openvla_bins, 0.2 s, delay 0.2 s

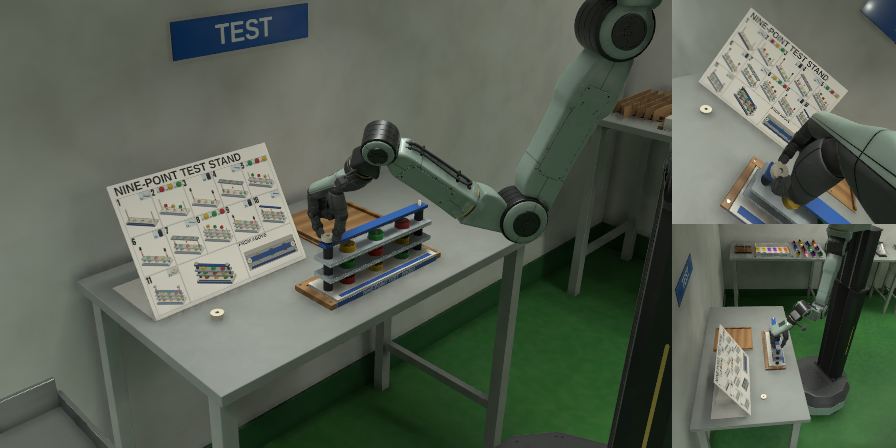R -16 20 1605, 0 90 43, -71 -30 63, 10, tips 17 36 149, 22 77 150, 8 53 84, -14 50 75. Base. Camera 863, 0 -90 -43

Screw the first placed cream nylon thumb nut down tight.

128 128 128 128 128 128 39 126 126 128 130 130 128 128 128 128 128 128 128 128 128 128
